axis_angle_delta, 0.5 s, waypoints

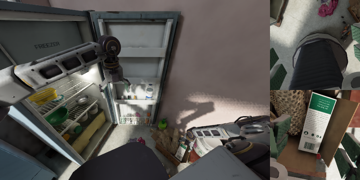R 270 -621 253, -1 0 -100, -91 -41 1, 84. L 499 -94 889, 0 0 -100, 0 -100 0, 112. Head -23 36. Camera 105 -37 1190, 74 -32 -59, -39 -92 0

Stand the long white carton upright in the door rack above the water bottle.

right position: -0.1 0.1 -2.9; rotation: -0.87 0.00 0.50 0.5; gripper: 6.9
left position: 0.0 0.0 0.0; rotation: -0.60 -0.77 -0.24 0.1
